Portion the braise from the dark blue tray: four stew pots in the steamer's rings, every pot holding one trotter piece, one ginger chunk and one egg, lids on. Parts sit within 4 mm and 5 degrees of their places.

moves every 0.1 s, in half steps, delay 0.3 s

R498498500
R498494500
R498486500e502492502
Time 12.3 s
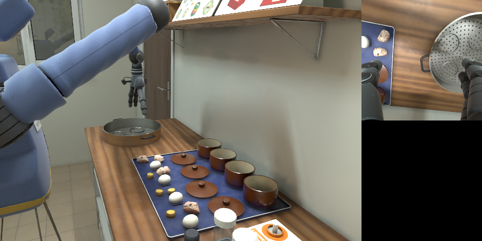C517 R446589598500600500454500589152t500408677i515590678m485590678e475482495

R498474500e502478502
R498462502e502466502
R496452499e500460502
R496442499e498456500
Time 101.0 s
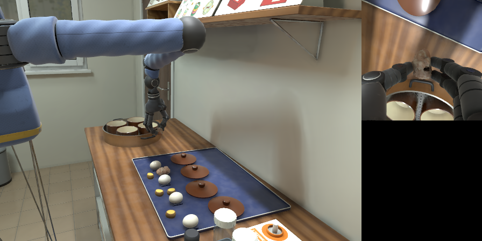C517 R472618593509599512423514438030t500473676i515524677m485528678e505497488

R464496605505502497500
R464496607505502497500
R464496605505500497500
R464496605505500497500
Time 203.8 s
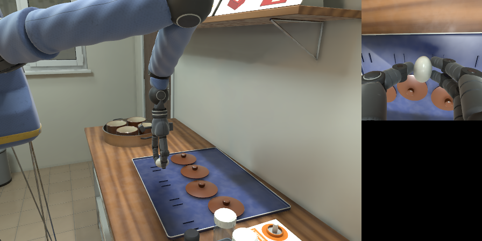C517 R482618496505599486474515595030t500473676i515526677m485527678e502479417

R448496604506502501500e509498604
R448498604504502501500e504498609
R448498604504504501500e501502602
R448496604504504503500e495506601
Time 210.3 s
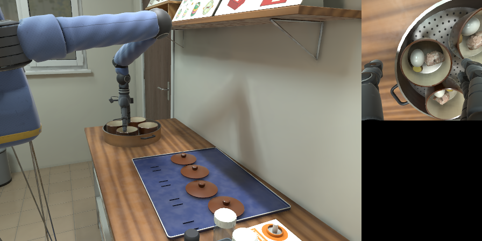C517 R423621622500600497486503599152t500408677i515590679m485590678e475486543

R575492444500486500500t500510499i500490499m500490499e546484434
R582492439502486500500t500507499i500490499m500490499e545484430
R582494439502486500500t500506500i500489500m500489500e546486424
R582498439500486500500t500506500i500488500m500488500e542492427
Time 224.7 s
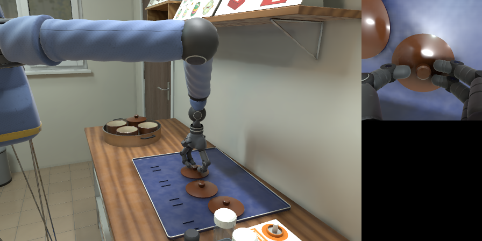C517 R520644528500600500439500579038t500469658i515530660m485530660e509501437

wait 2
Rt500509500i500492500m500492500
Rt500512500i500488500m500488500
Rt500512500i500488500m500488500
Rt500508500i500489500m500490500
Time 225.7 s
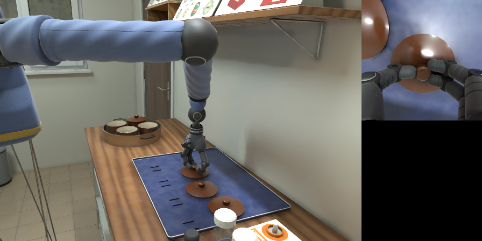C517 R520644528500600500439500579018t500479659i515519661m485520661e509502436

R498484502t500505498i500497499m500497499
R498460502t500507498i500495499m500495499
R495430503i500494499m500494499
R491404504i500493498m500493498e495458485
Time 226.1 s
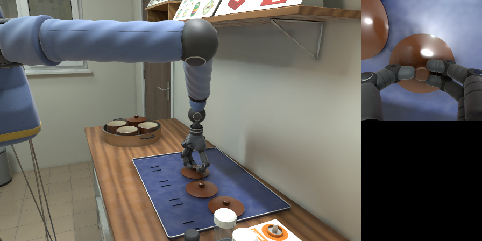C517 R520645528500600500439500579018t500477657i515517659m485518659e509502437

R480400518t500508497i500493497m500492497e496454499
R459414541t500509496i500492496m500491496e500464529
R440442563e505478556
R429468579t500511495i500491496m500490495e507490577
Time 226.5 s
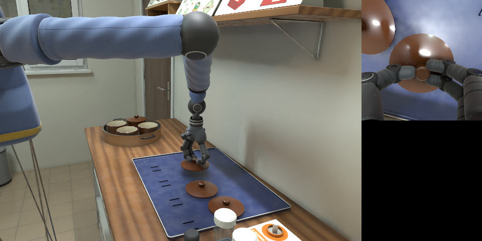C517 R519633529500600501439500579017t500478658i515517660m485518660e508496433

R420490581e505498583
R419494583e503500584
R420494580e501504586
R420492580e498504587
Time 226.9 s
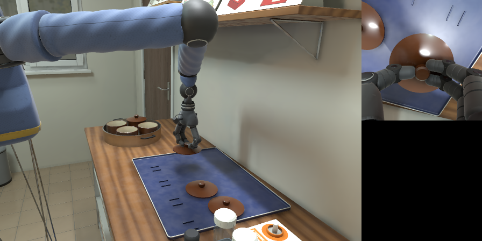C517 R508620540500600500439500579016t500478658i515516660m485517660e509490442

R418494581e496508589
R418496581e491506594
R420496581
R422494582
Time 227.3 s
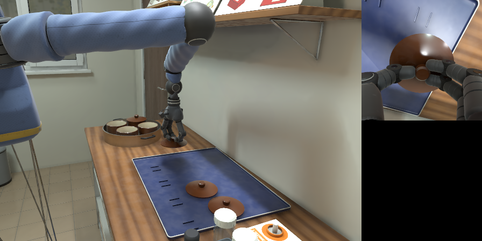C517 R492619558500600500439500579016t500478658i515516660m485517660e509490461

R420494581e480512596
R420496580e476506595
R420494580e472506594
R420494580e471512590
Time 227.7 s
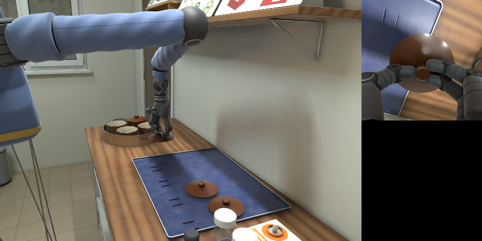C517 R476619575500600500439500579016t500478658i515516660m485517660e506491482

R420494581e467510591
R418496581e460510596
R420496581e459510590
R420496580e456510587
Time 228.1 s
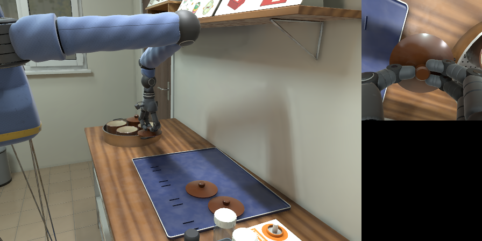C517 R460619592500600500439500579016t500478658i515516660m485517660e500492502

R420496580e452510586
R420494581
R418494581e436492591
R420496580e428476591
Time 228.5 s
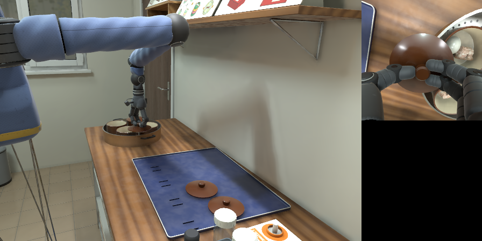C517 R443619609500600499439500579016t500478658i515516660m485517660e491493522

R422494582e430484584
R420494580e431502578
R422496580e432512572
R420496580e426514573
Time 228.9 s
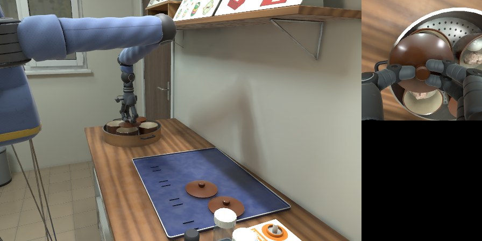C517 R427618627500600499439500579016t500478658i515516660m485517660e478491542

R428502571t500510496i500490496e427518567
R442510555
R464514535
R485506515
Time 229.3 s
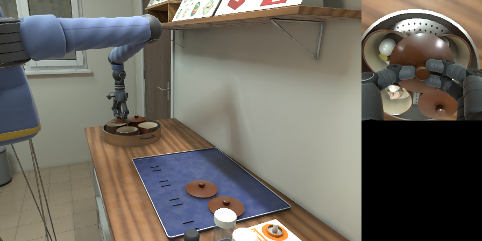C517 R411618644500600499439500579016t500478658i515516660m485517660e462492558

hold
hold
hold
hold
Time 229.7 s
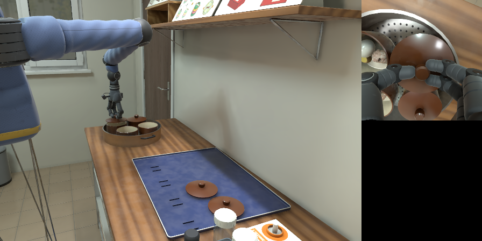C517 R403621652500600499439501579016t500478658i515516660m485517660e453495566

R498514500
R498528502
R496528501
R498518502
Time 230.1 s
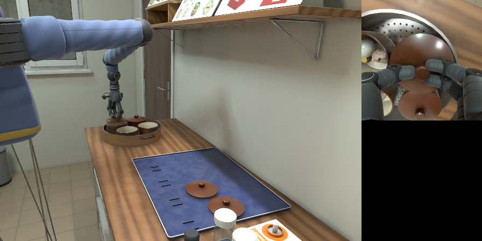C517 R403621652500600500439500579016t500478658i515516660m485517660e454495566

hold
R498500498
hold
hold
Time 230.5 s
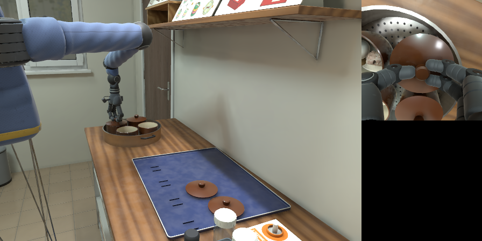C517 R403626653500600500439500579016t500478658i515516660m485517660e453499566

Rt500508497i500493497m500493497
Rt500503499i500497499m500497499
Rt500499500i500501500m500501500
Rt500498500i500502500m500502500
Rt500497500i500503500m500503500
Rt500496500i500504500m500504500
Rt500489501i500514500m500513500
Rt500488501i500515500m500514500
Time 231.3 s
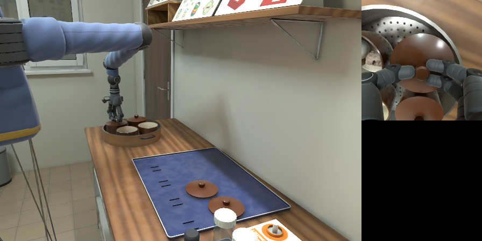C517 R403626652500600500439500579019t500476659i515517660m485518660e453499566

Rt500489501i500515499m500513499
Rt500494500i500506500m500506500
Rt500501500i500499500m500499500
Rt500504500
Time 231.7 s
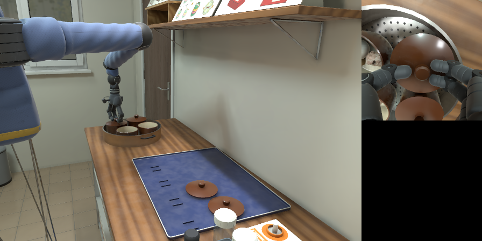C517 R403626652500600500439500579037t500468659i515528660m485528660e453499566

Rt500505500i500496500
Rt500501500i500499500m500499500
R498494498t500505498i500495499m500495499
R504468491t500508497i500493498m500492498
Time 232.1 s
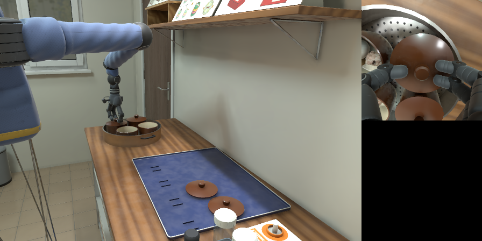C517 R403626652500600500439500579044t500465659i515532660m485532660e453499566

R515442479
R537448450t500498501i500502501m500502501
R555476423m500505502e567482440
R568494410e576484428
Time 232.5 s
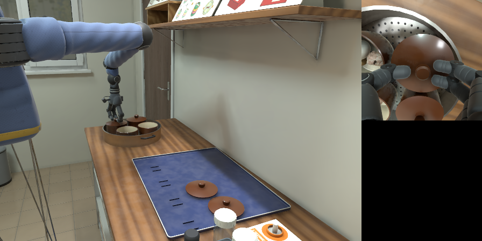C517 R403624652500600500439500579034t500471657i515528659m485528659e454498565

R568498408
R566498407
R566498409
R566498409e562490419
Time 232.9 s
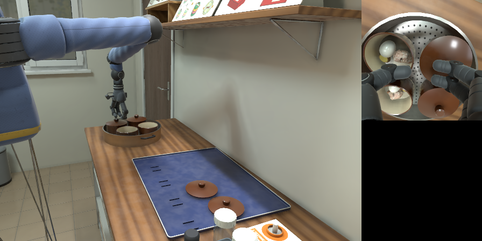C517 R414618638500600501439500579037t500469658i515529660m485529660e467491553

R566500409
R566500409
R566500409e553498411
R568500410e550496408
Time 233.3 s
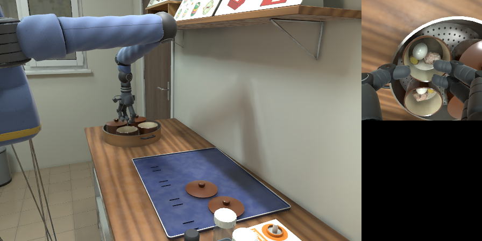C517 R428618619500600501439499579038t500469658i515529660m485530660e482489536

R565502411e546494405
R566506409e542502405
R565506411e539502402
R568506410e535502399
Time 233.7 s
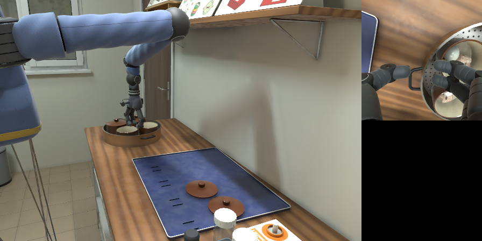C517 R443618600500600501439499579038t500469658i515529660m485530660e494488516

R566508409e532502396
R565506411e527506397
R564510409e524508395
R565510411e517504399
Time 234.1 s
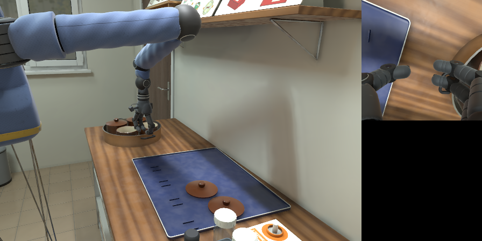C517 R457620580500600501439499579038t500469658i515529660m485530660e502487494

R566512409
R565510411
R566508409e505508395
R565508411e500506400
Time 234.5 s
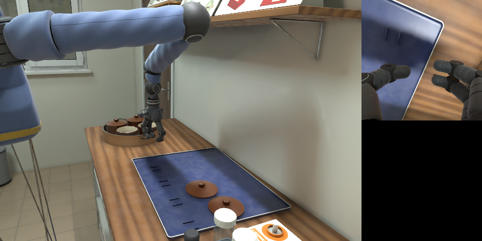C517 R471622561500600501439499579038t500469658i515529660m485530660e507488472

R565508411e498508402
R566512409e495518397
R565510411e490538388
R564512409498500500500e487542395
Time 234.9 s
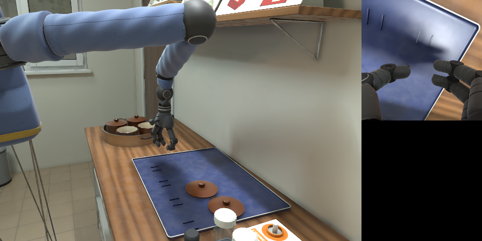C517 R486625542500600501439499579038t500469658i515529660m485530660e509489450

R566508409
R565508411
R563512411
R565510411e476512419
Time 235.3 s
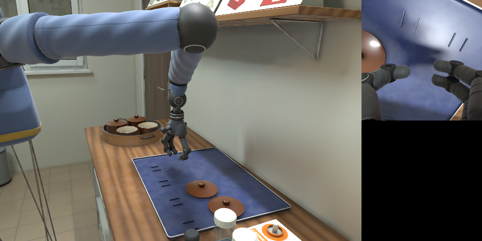C517 R500628523499600500439499579038t500469658i515529660m485530660e507495427

R563510413e476506428
R554506425e478514438
R543504439e481524451
R523504466e489526473
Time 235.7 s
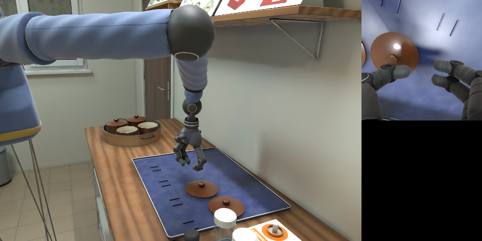C517 R514631504499600500439499579038t500469658i515529660m485530660e502497408

R508498489
hold
hold
hold
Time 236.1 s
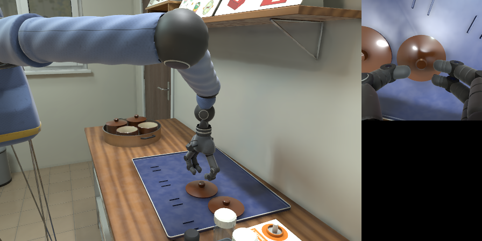C517 R524632491499600500439499579038t500469658i515529660m485530660e498501397

hold
hold
R496496501
hold
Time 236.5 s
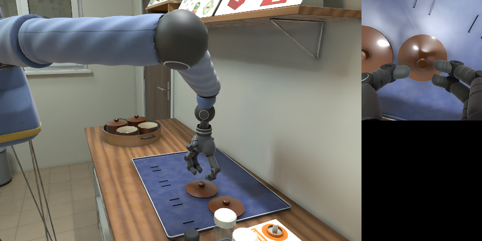C517 R524632491500600500439500579038t500469658i515529660m485530660e498501397

hold
hold
R500526502
R502554502
R500558500
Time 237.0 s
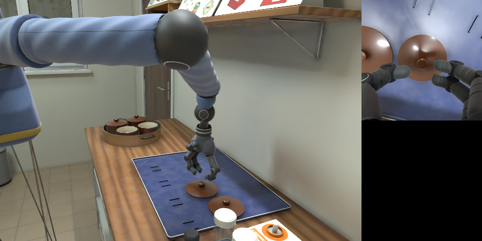C517 R524632491500600500439500579038t500469658i515529660m485530660e498501397

R498544500
R498522500
hold
R496496499
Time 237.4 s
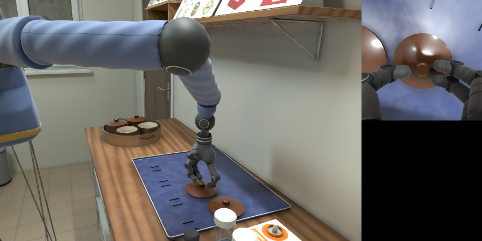C517 R525642492499600499439500579038t500469658i515529660m485530660e499504401

hold
Rt500506500i500496500m500496500
Rt500513500i500488500m500488500
Rm500488500
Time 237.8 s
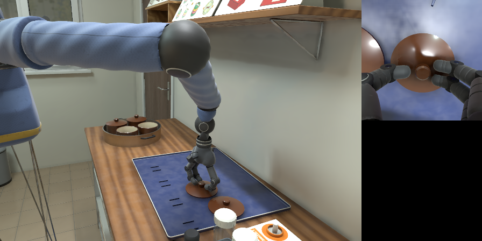C517 R525644492500600500439500579038t500469658i515529660m485530660e500505401

Rt500509500i500488500m500488500
Rt500496499i500500499m500500499
Rt500499497i500498497m500499497
Rt500504495i500496496m500496496
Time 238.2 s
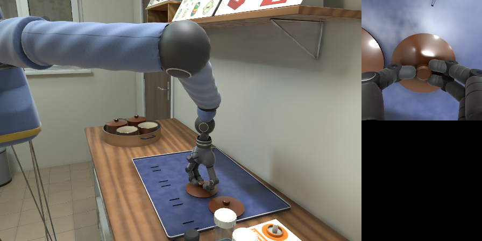C517 R525644492500600500439500579019t500479659i515520660m485520660e500506401

Rt500507496i500495497m500495497
R498492502t500509497i500493498m500492498
R496472501i500492498
R496446501t500508497e495482487
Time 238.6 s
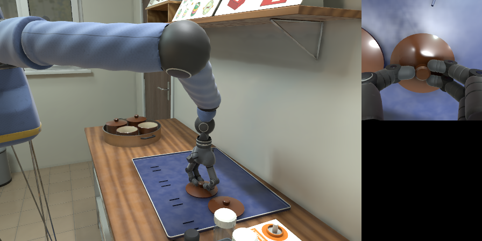C517 R525644492500600500439500579018t500478656i515519658m485519658e500506401

R497416504t500509497i500491497m500492497e493468484
R493398513
R479406541m500492497
R466428566
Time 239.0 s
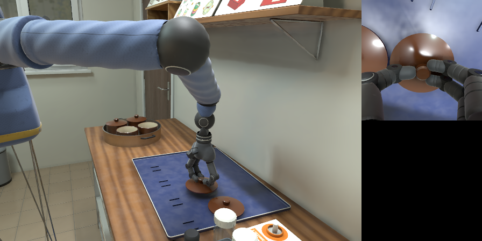C517 R525637492500600500439500579016t500479657i515518659m485518659e499504399

R459458590
R453482599e530486590
R450492604e530488594
R448494602e525492595
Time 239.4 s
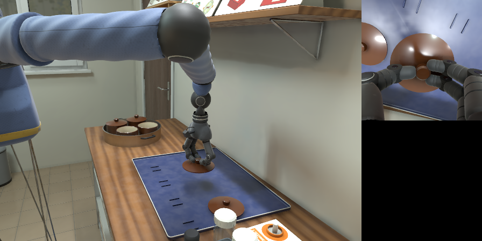C517 R520620501500600500439500579016t500479658i515518660m485518660e499497401

R448494602e523498599
R448494602e519500596
R450494602e515498595
R450494602e512502602
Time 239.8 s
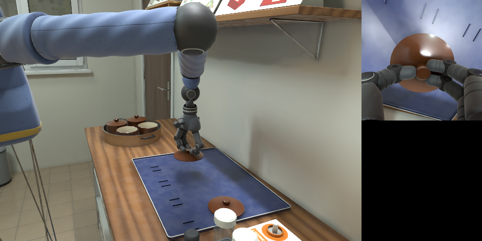C517 R510620523500600499439500579016t500479658i515518660m485517660e506495421

R450492602e508502602
R448496602e504504601
R448498602e500508598
R450492602e496506597
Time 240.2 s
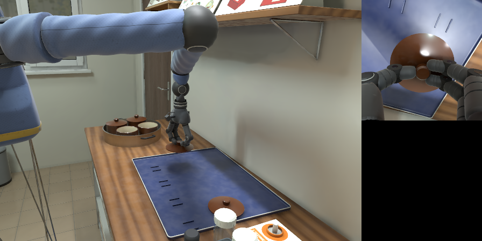C517 R501619544500600499439501579016t500479658i515518660m485517660e509494443

R449494600e492506600
R449494600e488506600
R450494602e484504599
R448496602e479508600
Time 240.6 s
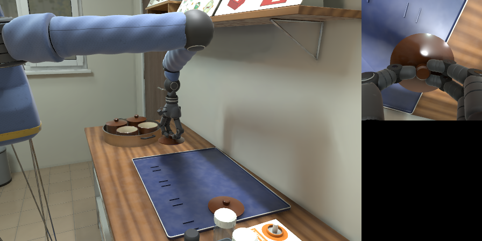C517 R490619566500600499439500579016t500479658i515518660m485517660e509494466

R448496602e475508599
R450494602e466486607
R450494602e459474608
R451492600e456482603
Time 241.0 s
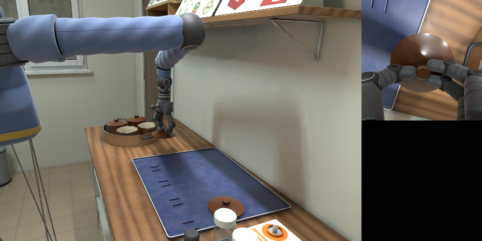C517 R480619587499600499439500579016t500479658i515518660m485517660e505495488

R451494600e458504593
R451494600e454510593
R451496600
R449496600
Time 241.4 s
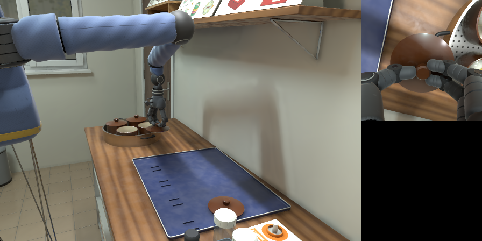C517 R470618609499600499439500579016t500479658i515518660m485517660e497491511

R448496602502500498500
R451496598e437516589
R459504581e444516574
R469512559e456516554
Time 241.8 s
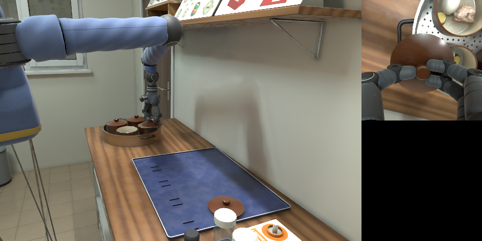C517 R461618630499600499439500579016t500479658i515518660m485517660e486493531

R484512529
hold
hold
hold
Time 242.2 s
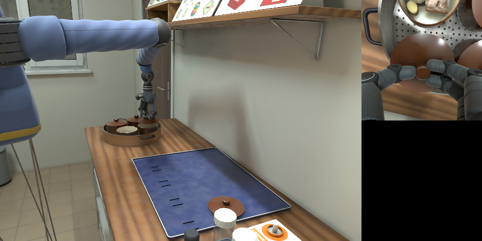C517 R453620646500600499439500579016t500479658i515518660m485517660e475495546

hold
hold
Ri500490495
R496498499
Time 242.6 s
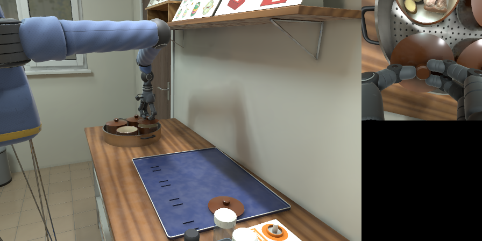C517 R453620646500600500439500579016t500479658i515518660m485517660e474496547

hold
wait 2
R496510499
R496524499
R496526499
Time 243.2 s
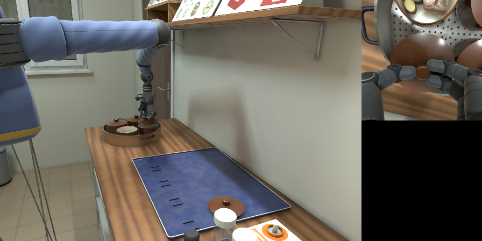C517 R453621646500600500439500579016t500479658i515518660m485517660e474496547

R498516500
R498506500
hold
hold
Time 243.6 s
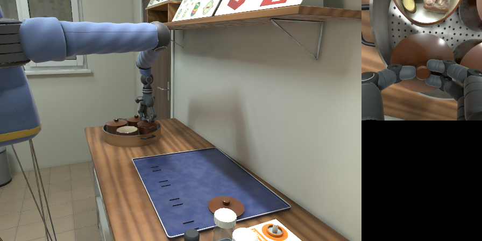C517 R453625646500600500439500579016t500479658i515518660m485517660e474499547

Rt500507497i500493497m500494498
Rt500502499i500497499m500498499
Rt500499500i500501500m500501500
Rt500498500i500502500m500502500
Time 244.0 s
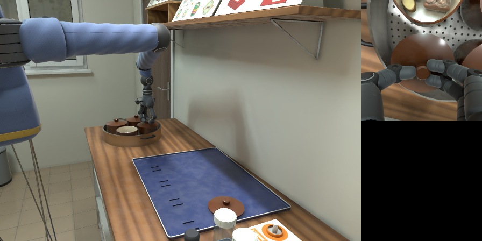C517 R453626646500600500439500579016t500479658i515518660m485517660e474500547

Rt500497500i500503500m500503500
Rt500496500i500504500m500504500
Rt500490501i500511500m500512500
Rt500493501
Rt500495500i500507500m500507500
hold
